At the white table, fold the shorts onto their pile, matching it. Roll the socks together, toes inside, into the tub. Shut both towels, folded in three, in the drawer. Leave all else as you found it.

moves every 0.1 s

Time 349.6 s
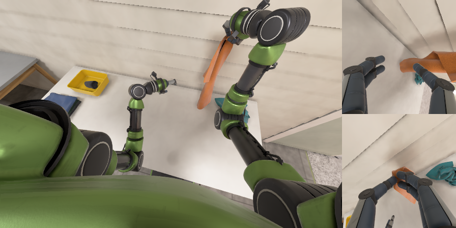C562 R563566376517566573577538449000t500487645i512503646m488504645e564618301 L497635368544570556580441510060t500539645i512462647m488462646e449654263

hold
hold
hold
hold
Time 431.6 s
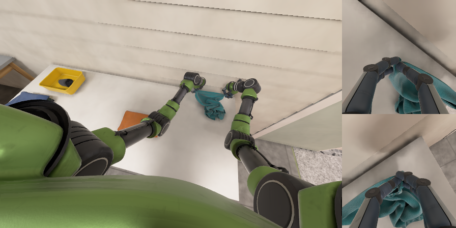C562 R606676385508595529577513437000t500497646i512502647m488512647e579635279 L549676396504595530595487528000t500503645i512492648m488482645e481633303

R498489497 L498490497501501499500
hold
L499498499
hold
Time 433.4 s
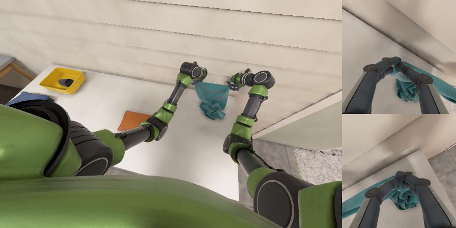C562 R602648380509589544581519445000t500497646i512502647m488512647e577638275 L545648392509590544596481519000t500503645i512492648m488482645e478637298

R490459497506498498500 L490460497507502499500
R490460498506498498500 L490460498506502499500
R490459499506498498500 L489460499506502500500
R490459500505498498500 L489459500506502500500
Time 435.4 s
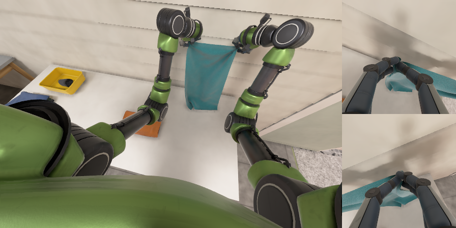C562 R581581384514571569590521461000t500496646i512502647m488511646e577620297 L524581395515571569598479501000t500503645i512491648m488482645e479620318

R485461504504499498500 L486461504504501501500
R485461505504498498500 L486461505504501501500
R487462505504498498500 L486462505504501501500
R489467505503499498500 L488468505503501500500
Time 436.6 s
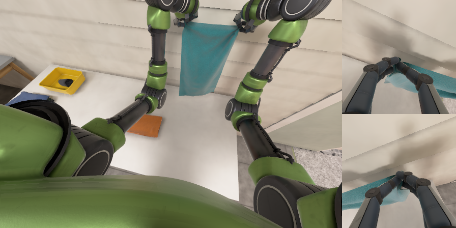C562 R574561387515565574591520464000t500496646i512502647m488511646e574607306 L517562399516566574598480497000t500503645i512491648m488482645e478608327

hold
hold
hold
hold
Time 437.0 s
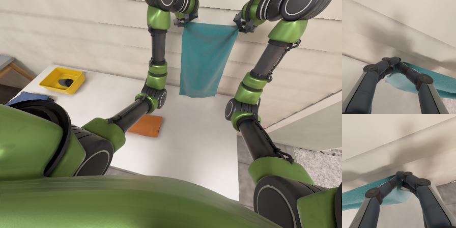C562 R574561387515565574591520464000t500496646i512502647m488511646e574607306 L517562399516566574598480497000t500503645i512491648m488482645e478608327

hold
hold
hold
hold
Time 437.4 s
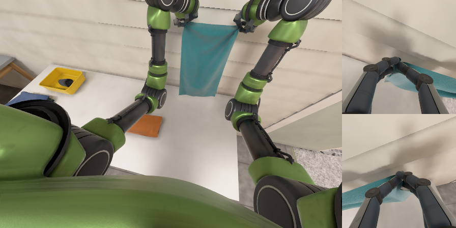C562 R574562387515565574591520464000t500496646i512502647m488511646e574608306 L517562399516566574598480497000t500503645i512491648m488482645e478608327

hold
hold
hold
hold
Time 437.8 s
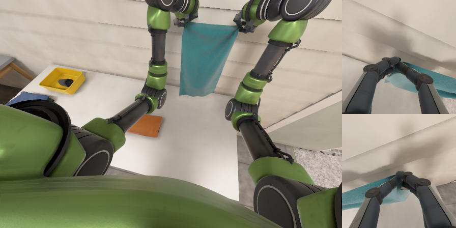C562 R574562387515565574591520464000t500496646i512502647m488511646e574608306 L517562399516566574598480497000t500503645i512491648m488482645e478608327

hold
hold
hold
hold
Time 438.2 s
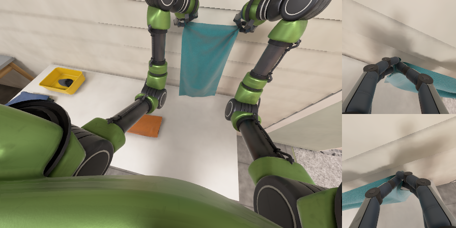C562 R574562387515565574591520464000t500496646i512502647m488511646e574607306 L517562399516566574598480497000t500503645i512491648m488482645e478608327

hold
hold
hold
hold
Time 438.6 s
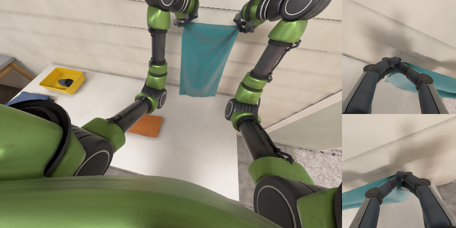C562 R574562387515565574591520464000t500496646i512502647m488511646e574607306 L517562399516566574598480497000t500503645i512491648m488482645e478608327

hold
hold
hold
hold
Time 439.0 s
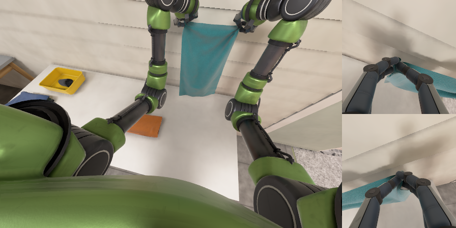C562 R574562387515565574591520464000t500496646i512502647m488511646e574607306 L517562399516566574598480497000t500503645i512491648m488482645e478608327

hold
hold
hold
hold
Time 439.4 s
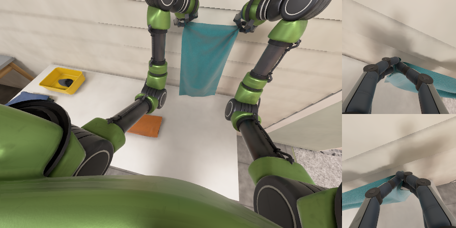C562 R574562387515565574591520464000t500496646i512502647m488511646e574607306 L517562399516566574598480497000t500503645i512491648m488482645e478608327

hold
hold
hold
B492498500
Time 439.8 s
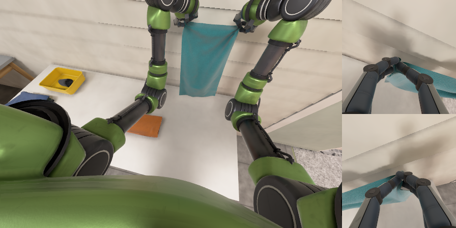C562 R574562387515565574591520464000t500496646i512502647m488511646e574607306 L517562399516566574598480497000t500503645i512491648m488482645e478608327

B478495500
B462492500
B452490500
B448489500
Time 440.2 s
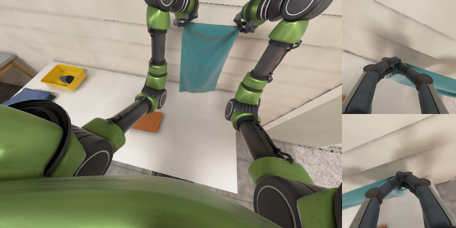C562 R574562385515566574591519464000t500496646i512502647m488511646e574607300 L517562397516566573598480497000t500503645i512491648m488482645e478608321

B454490500
B467493500
B484496500
hold
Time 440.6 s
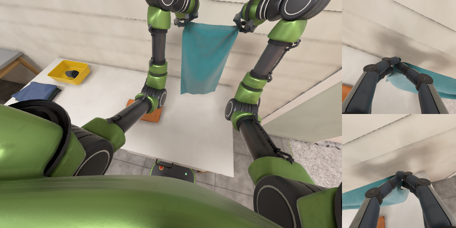C561 R575561388515565575591520465000t500496646i512502647m488511646e574608310 L517561400516565574598480497000t500503645i512491648m488482645e478608331

hold
hold
hold
hold
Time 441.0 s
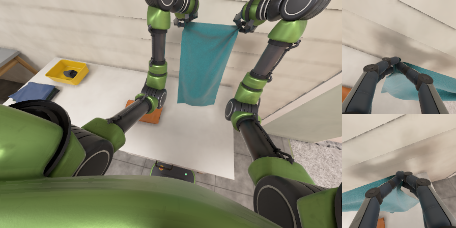C562 R574562387515566574591520464000t500496646i512502647m488511646e574607304 L517563399516566573598480497000t500503645i512491648m488482645e478608325

hold
hold
hold
R500501502
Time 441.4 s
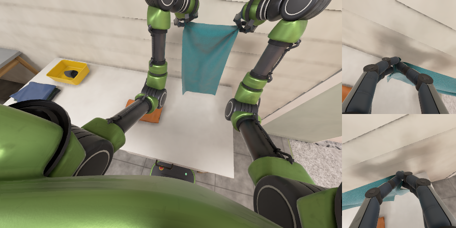C562 R574561387515565574591520464000t500496646i512502647m488511646e574608307 L517561399516566574598480497000t500503645i512491648m488482645e478608328

hold
hold
hold
hold
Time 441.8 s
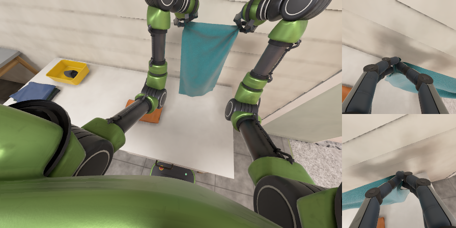C562 R575561387515565574591520464000t500496646i512502647m488511646e574608306 L517562399516566574598480497000t500503645i512491648m488482645e478608327

hold
hold
hold
hold
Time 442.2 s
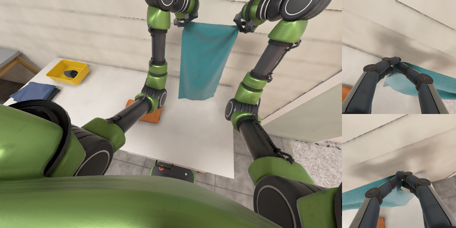C562 R575562387515565574591520464000t500496646i512502647m488511646e574608306 L517562399516566574598480497000t500503645i512491648m488482645e478608327

hold
hold
hold
hold
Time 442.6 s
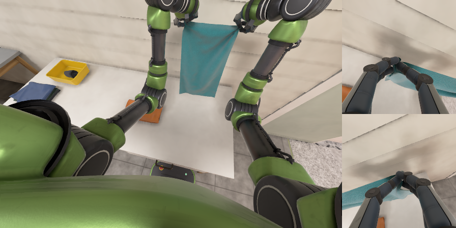C562 R575561387515565574591520464000t500496646i512502647m488511646e574608306 L517562399516566574598480497000t500503645i512491648m488482645e478608327

hold
hold
hold
hold
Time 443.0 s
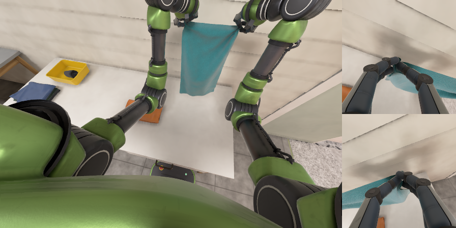C562 R575562387515565574591520464000t500496646i512502647m488511646e574608306 L517562399516566574598480497000t500503645i512491648m488482645e478608327

hold
hold
hold
hold
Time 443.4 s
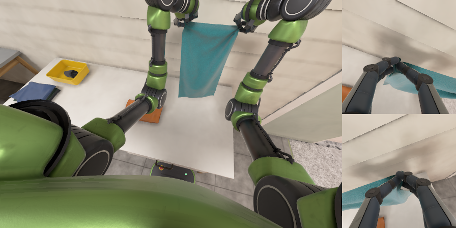C562 R575562387515565574591520464000t500496646i512502647m488511646e574608306 L517562399516566574598480497000t500503645i512491648m488482645e478608327

hold
hold
hold
hold
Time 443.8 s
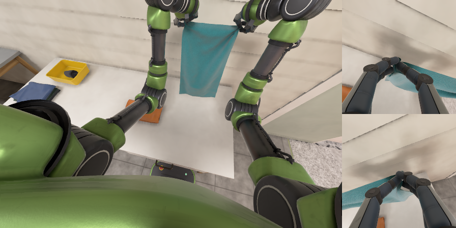C562 R575562387515565574591520464000t500496646i512502647m488511646e574608306 L517562399516566574598480497000t500503645i512491648m488482645e478608327

hold
hold
hold
hold
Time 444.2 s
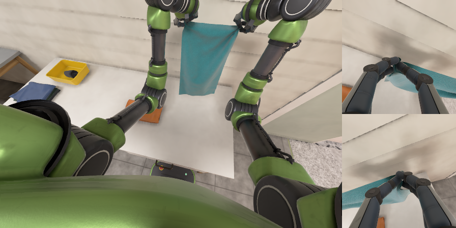C562 R575562387515565574591520464000t500496646i512502647m488511646e574608306 L517562399516566574598480497000t500503645i512491648m488482645e478608327

hold
hold
hold
hold
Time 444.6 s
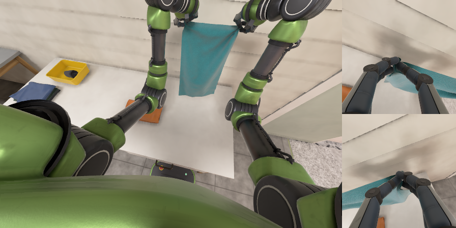C562 R575562387515565574591520464000t500496646i512502647m488511646e574608306 L517562399516566574598480497000t500503645i512491648m488482645e478608327

hold
hold
hold
hold
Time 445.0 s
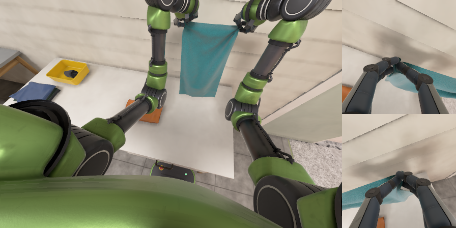C562 R575562387515565574591520464000t500496646i512502647m488511646e574608306 L517562399516566574598480497000t500503645i512491648m488482645e478608327

hold
hold
hold
hold
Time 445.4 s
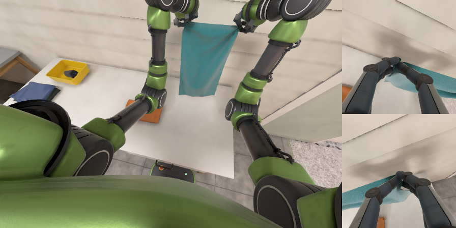C562 R575562387515565574591520464000t500496646i512502647m488511646e574608306 L517562399516566574598480497000t500503645i512491648m488482645e478608327

hold
hold
hold
hold
